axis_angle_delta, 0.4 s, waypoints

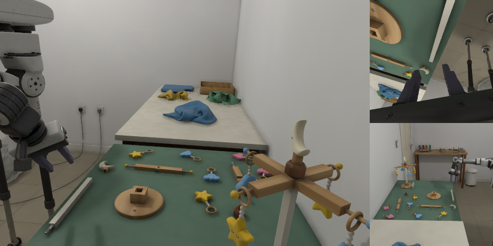R 593 -275 145, 1 56 -83, -79 -50 -35, 42. Base. Camera 1032 -778 456, -21 93 -30, 97 23 5

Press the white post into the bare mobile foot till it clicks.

position: 0.6 -1.4 -4.4; rotation: -0.04 0.72 -0.69 25.9
